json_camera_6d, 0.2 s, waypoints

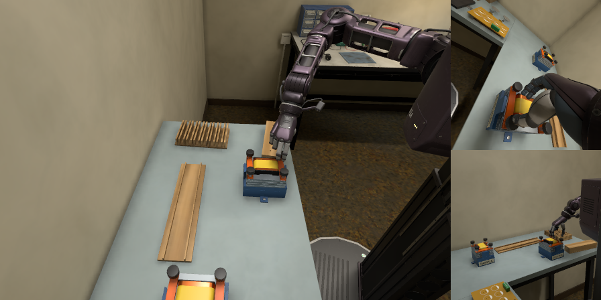R 178 7 782, -1 75 66, -41 60 -68, 40, tips 13 13 104, 20 65 105, 5 66 105, -8 34 56, -18 33 50. Base. Camera 662, 1 -75 -66
{"arm": {"position": [0.178, 0.007, 0.782], "rotation": [0.912, 0.278, -0.303, -0.411, 0.604, -0.683], "gripper": 0.040, "thumb": [0.013, 0.013, 0.104], "index": [0.020, 0.065, 0.105], "middle": [0.005, 0.066, 0.105], "ring": [-0.008, 0.034, 0.056], "little": [-0.018, 0.033, 0.050]}, "base": [0.000, 0.000, 0.000]}

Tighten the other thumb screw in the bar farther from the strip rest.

{"arm": {"position": [0.179, -0.003, 0.796], "rotation": [0.991, 0.096, -0.095, -0.135, 0.656, -0.742], "gripper": 0.040, "thumb": [0.013, 0.013, 0.104], "index": [0.021, 0.064, 0.105], "middle": [0.005, 0.066, 0.105], "ring": [-0.008, 0.033, 0.055], "little": [-0.018, 0.033, 0.050]}, "base": [0.000, 0.000, 0.000]}
